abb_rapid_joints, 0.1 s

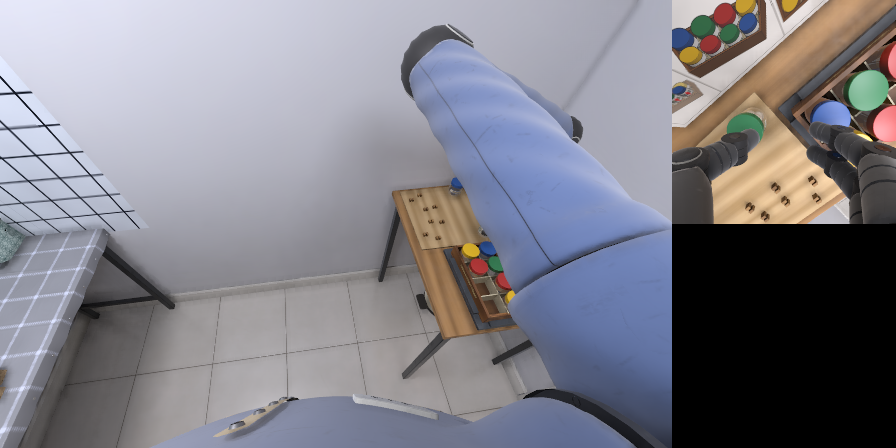R joints 91 -8 117 92 63 0 45, 711 -559 121, -2 0 -100, -78 62 2, 57, tips 0 -41 177, 15 39 178, -15 39 178. Torso joints 882. Base. Camera 134 -7 891, 61 -1 -79, -2 -100 0
MoveAbsJ [90.7,-8.4,116.9,92.1,63.3,0.4,44.9], vmax, fine, tool0;
g_MoveTo 56.7;
Set_thumb [0.0,-40.6,176.9];
Set_index [15.2,38.6,177.9];
Set_middle [-15.2,38.7,178.2];
Set_torso [882.2];
Set_base [0.0,0.0,0.0];

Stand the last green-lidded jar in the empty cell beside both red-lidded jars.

MoveAbsJ [89.4,-5.4,117.2,84.7,62.6,1.9,48.5], vmax, fine, tool0;
Set_thumb [0.0,-40.5,177.0];
Set_index [15.2,38.1,177.9];
Set_middle [-15.2,38.2,178.2];
Set_torso [885.5];
Set_base [0.0,0.1,0.0];
